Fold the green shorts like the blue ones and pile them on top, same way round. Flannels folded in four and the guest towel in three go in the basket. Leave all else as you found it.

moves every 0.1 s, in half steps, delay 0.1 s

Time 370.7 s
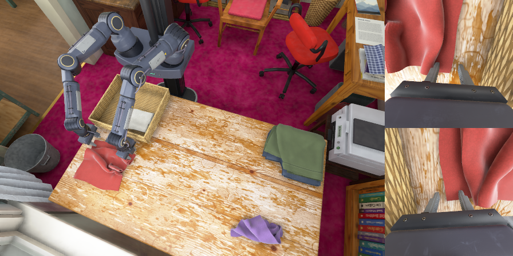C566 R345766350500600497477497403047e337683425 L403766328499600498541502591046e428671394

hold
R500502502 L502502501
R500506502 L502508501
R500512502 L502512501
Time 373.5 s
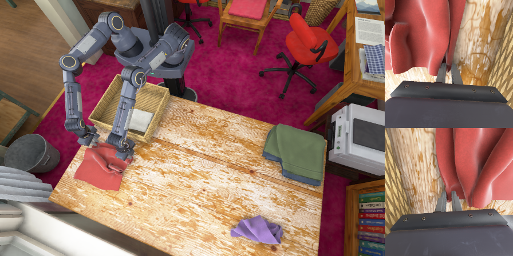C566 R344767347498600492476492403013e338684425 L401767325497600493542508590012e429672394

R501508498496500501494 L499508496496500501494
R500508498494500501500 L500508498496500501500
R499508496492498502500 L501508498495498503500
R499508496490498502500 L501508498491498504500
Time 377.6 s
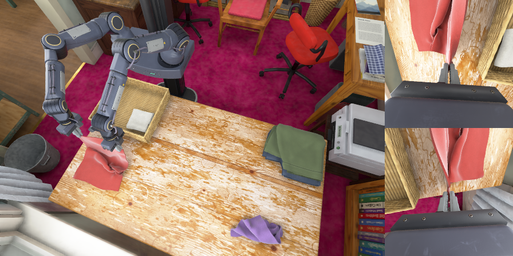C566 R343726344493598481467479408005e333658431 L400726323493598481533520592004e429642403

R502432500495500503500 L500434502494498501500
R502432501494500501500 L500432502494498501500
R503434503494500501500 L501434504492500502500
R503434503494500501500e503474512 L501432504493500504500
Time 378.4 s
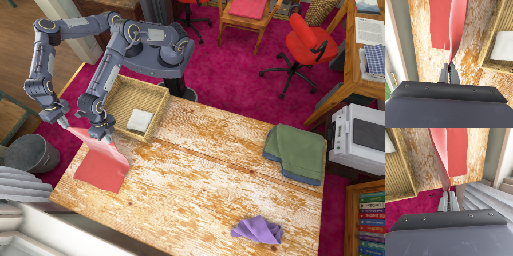C566 R343696344490595471468470410005e334642438 L399696324490595472532530590004e434626412

R503438505492500502500 L501438506493500504500
R503440505492500502500 L501438506490500502500
R504442507493500504500 L504442507490500502500
R504442509493500504500 L504442509493500504500e505480521
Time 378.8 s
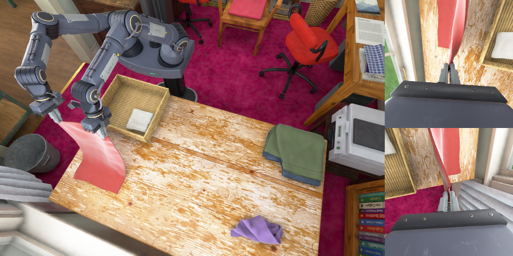C566 R343684344488594467468465412005e335637440 L399684324488594467532535588004e436621416

R505442511493500504500 L504442509493500504500
R505442511492500502500 L503444512490500502500
R505444511492500502500 L505444511490500502500
R505444513492500502500 L505444511493500504500
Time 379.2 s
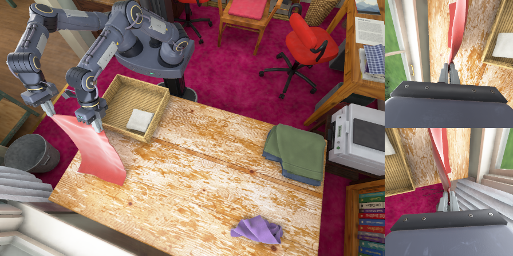C566 R344671346486591462469459414005e336631444 L400671326486591462531541586004e438616421

R505446513493500504500e505482513 L507446511493500504500
R505448513491500504500e503484514 L507448513490500502500
R505450511492500502500 L505450513492500502500
R503450512492500502500 L503448514493500504500
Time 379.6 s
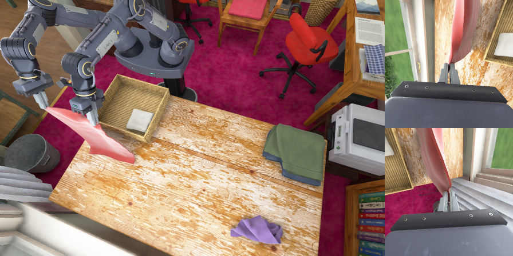C566 R345660348484589457470454417005e336627448 L401660328485589456530546583004e441612426

R505450511493500504500 L505450511493500504500
R506452515493500504500 L505452513492500502500
R506452515494500501500 L505454513492500502500
R505454513494500501500 L505454513492500502500
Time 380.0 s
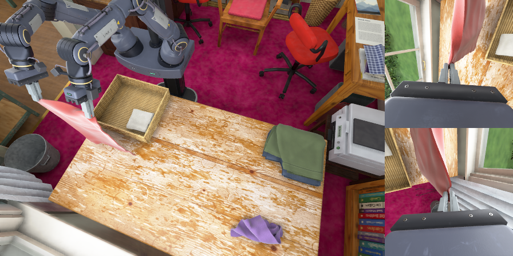C566 R345649351483586452471449419005e338622451 L401649330483586452529551581004e443609429

R505454513492500502500 L505454513493500504500
R505458513493500504500 L505456513495500503500
R506458515495500503500 L506456515494500501500
R506458515494500501500 L506460515492500502500
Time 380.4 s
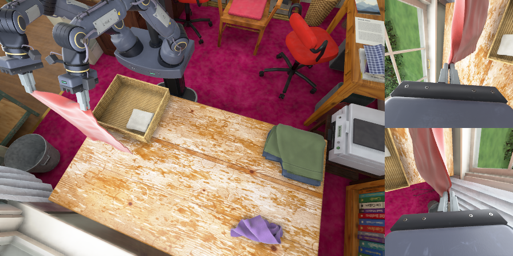C566 R346639353481583448472445421005e340619455 L402639333481584449528555579004e446606433

R506458517492500502500e504490507 L506460515492500502500e502490516
R506462515 L506462515493500504500
R502478510496500501500 L502478510
hold
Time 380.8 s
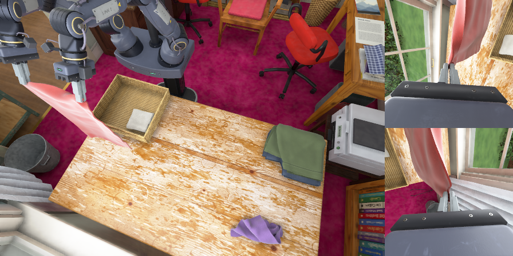C566 R347630356480581445473441424005e341616457 L403630336480581445527559576004e448603437

L502502501
L502500501
hold
L503500503
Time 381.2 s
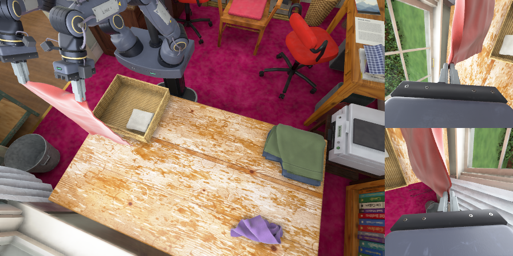C566 R347631356480581445473441424005e340616457 L403630336480581445527559576004e448603437

R503500503 L503500503
R503502505
L505500503
hold
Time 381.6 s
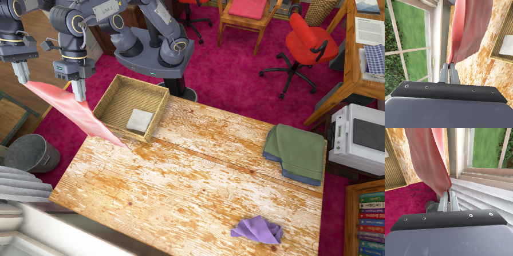C566 R347631356480581445473441424005e340616458 L403630336480581445527559576004e448603437

hold
hold
hold
hold
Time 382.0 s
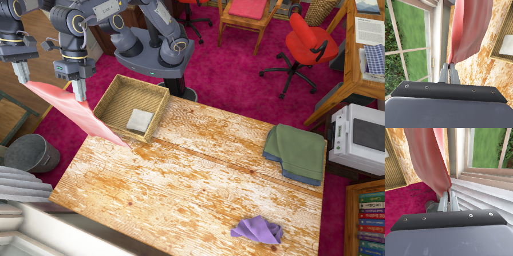C566 R347631356480581445473441424005e340616458 L403630336480581445527559576004e448603437

hold
hold
hold
hold
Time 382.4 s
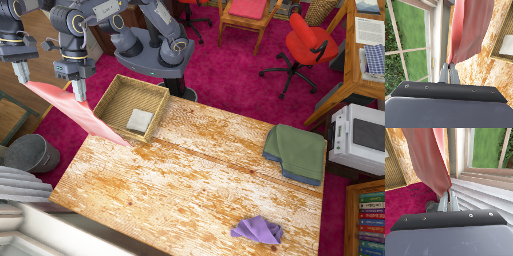C566 R347631356480581445473441424005e340616458 L403630336480581445527559576004e448603437

hold
hold
hold
hold
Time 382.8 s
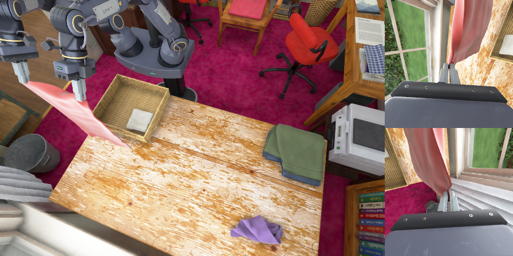C566 R347631356480581445473441424005e340616458 L403630336480581445527559576004e448603437

hold
hold
hold
hold
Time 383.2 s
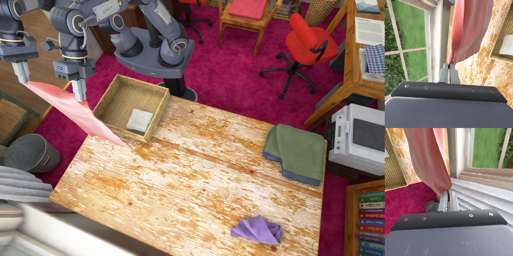C566 R347631356480581445473441424005e340616458 L403630336480581445527559576004e448603437

hold
hold
hold
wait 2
B493500500
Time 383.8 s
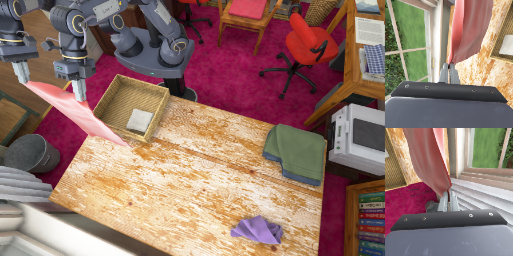C566 R347631356480581445473441424005e340616458 L403630336480581445527559576004e448603437

B479499501
B464498501
B452498501
B446498502
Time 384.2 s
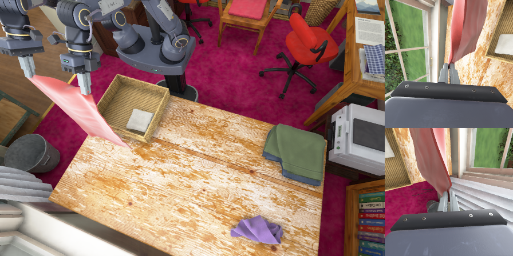C566 R350631366480581445473441424005e343616466 L407630346480581445527559576004e451603445

B448498502
B455498501
B468499501
R500502498 B485499501
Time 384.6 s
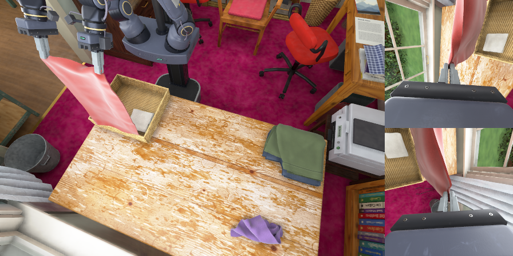C566 R357630386481581444473441424005e349616485 L414630366480581445527559576004e457603465

hold
hold
hold
hold
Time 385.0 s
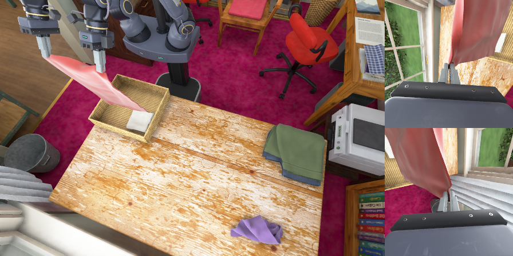C566 R357631386481581445473441423005e350616488 L414631366480581445527558577004e458603468

hold
hold
hold
L500502502
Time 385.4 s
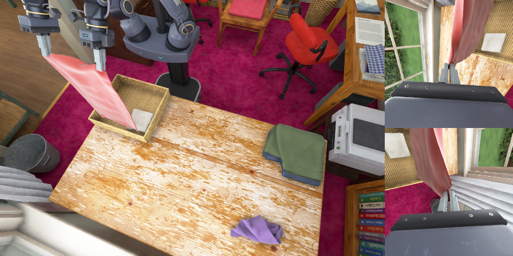C566 R358630387481581444473441424005e350616489 L414630367480581445527559576004e458603469

hold
hold
hold
hold
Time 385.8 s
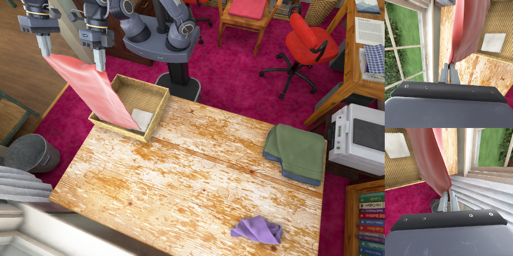C566 R358630387481581444473441424005e350616489 L414630367480581445527559576004e458603469

hold
hold
hold
hold
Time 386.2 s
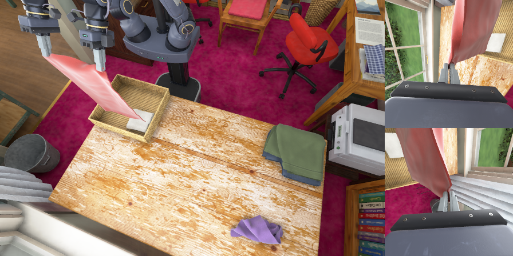C566 R358630387481581444473441424005e350616489 L414630367480581445527559576004e458603469

hold
hold
hold
hold
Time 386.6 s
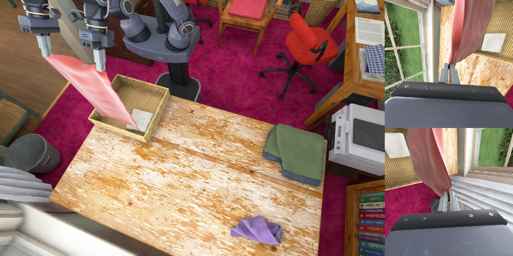C566 R358630387481581444473441424005e350616489 L414630367480581445527559576004e458603469

hold
hold
hold
hold
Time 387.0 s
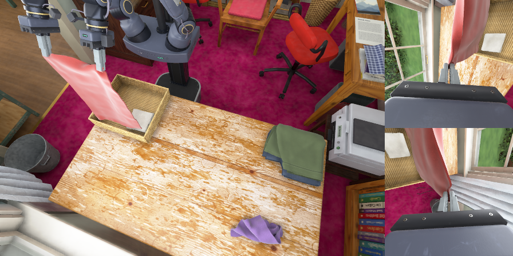C566 R358630387481581444473441424005e350616489 L414630367480581445527559576004e458603469

hold
hold
hold
hold
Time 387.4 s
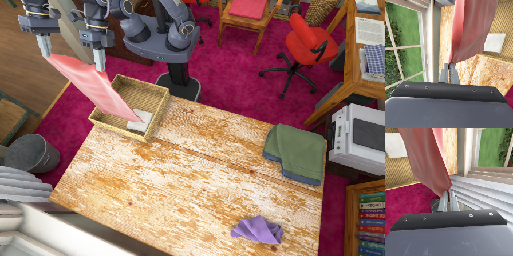C566 R358630387481581444473441424005e350616489 L414630367480581445527559576004e458603469

hold
hold
hold
hold
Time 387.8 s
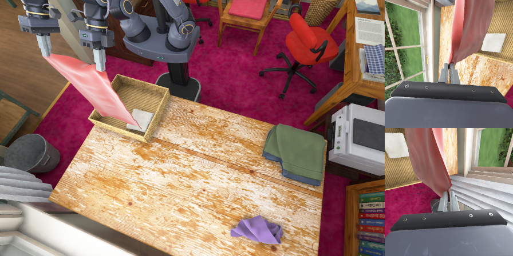C566 R358630387481581444473441424005e350616489 L414630367480581445527559576004e458603469

hold
hold
hold
hold
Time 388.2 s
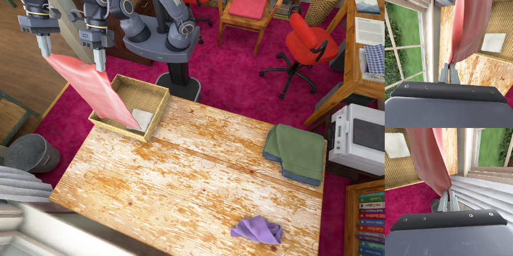C566 R358630387481581444473441424005e350616489 L414630367480581445527559576004e458603469

R503502505 L503502505500500500500
R508502523506500499500 L509504520506500499500
R514502540511500495500 L516504537511500495500
R519504549515500494500 L518504547513500495500
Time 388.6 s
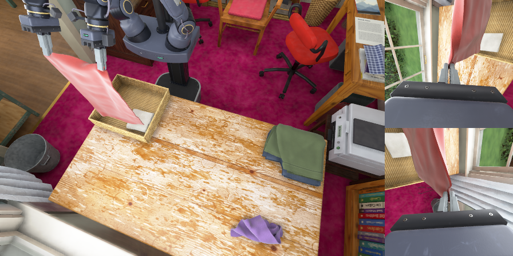C566 R358631390481583447473444422005e350616489 L415631370481583447527556578004e459603469

R519504549515500494500 L516506548515500494500
R518506545515500494500 L515508544515500494500
R515506544516500496500 L515512542515500494500
R515506542517500496500 L512512540515500494500
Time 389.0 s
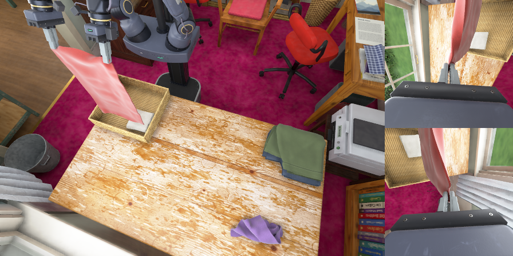C566 R362632399485589456471454416005e350614493 L418632379485588456530547583004e461601472

R514506540515502494500 L512510538516500496500
R514508538515502494500 L514510538517500496500
R512510538515500494500 L514512540517500494500
R511512536515500494500 L512516538515500494500
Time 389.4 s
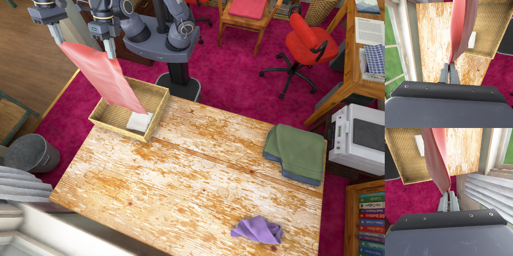C566 R364633407488593467468465412004e351613494 L420634387488593466531536588004e463600474

R509516537515500494500e495504497 L511518536515500494500
R511518536515500494500e493506496 L511518536517500494500
R510522532515500494500 L511518534517500494500
R509522529516500496500 L509522529515500494500
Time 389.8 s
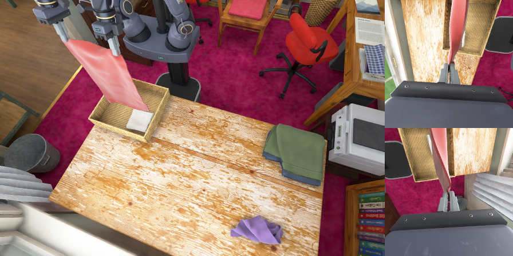C566 R366636414492597477467476409004e349613495 L422637394492597477532524591004e463600475

R506522525516500496500 L508522525516500496500
R506522517513500495500 L507524519514500497500e486506493
R505526513511500495500 L506526515511500495500
R505528511509500496500 L505528513509500496500
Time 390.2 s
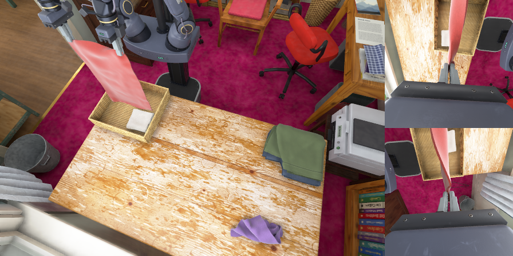C566 R367641418495599487467486407004e348614495 L423642398495599487533514593004e463600474

R504530509510500498500 L505530511510500498500
R504532507510500498500 L504532507510500498500
R504532507508500498500 L503532505510500498500
R501520506 L503520505
